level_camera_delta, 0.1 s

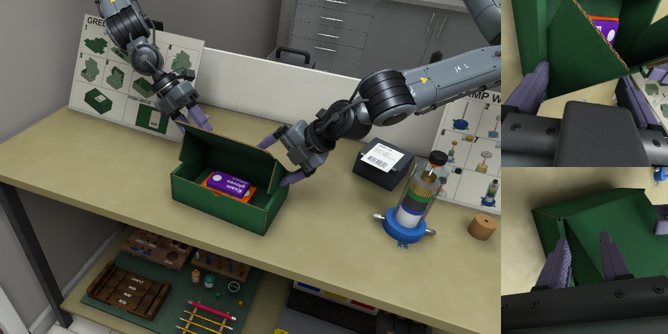R -86 474 736, 62 73 -30, 70 -68 -21, 38. L 91 477 630, -59 76 27, -68 -65 34, 88. Base. Camera 599, 5 61 79, 100 -8 0

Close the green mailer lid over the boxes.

R473461482485489499500 L500510502500500501502 B500500500
